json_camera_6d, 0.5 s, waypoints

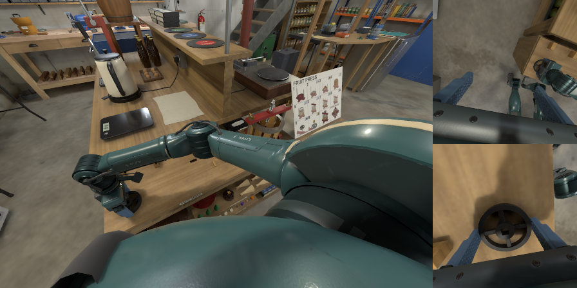R -321 209 521, 0 69 72, 48 63 -61, 89. L -533 31 175, 0 69 72, 82 -42 40, 110. Base. Head -35 46. Camera 556, 0 -69 -72
{"right": {"position": [-0.321, 0.209, 0.521], "rotation": [0.879, -0.341, 0.332, 0.476, 0.633, -0.610], "gripper": 0.089}, "left": {"position": [-0.533, 0.031, 0.175], "rotation": [-0.577, -0.590, 0.564, 0.816, -0.418, 0.399], "gripper": 0.110}, "base": [0.000, 0.000, 0.000], "head": [-0.614, 0.808]}

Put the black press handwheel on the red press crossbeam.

{"right": {"position": [-0.277, 0.162, 0.510], "rotation": [0.878, -0.343, 0.334, 0.478, 0.632, -0.609], "gripper": 0.079}, "left": {"position": [-0.533, 0.031, 0.175], "rotation": [-0.577, -0.590, 0.564, 0.817, -0.418, 0.399], "gripper": 0.110}, "base": [0.000, 0.000, 0.000], "head": [-0.614, 0.808]}
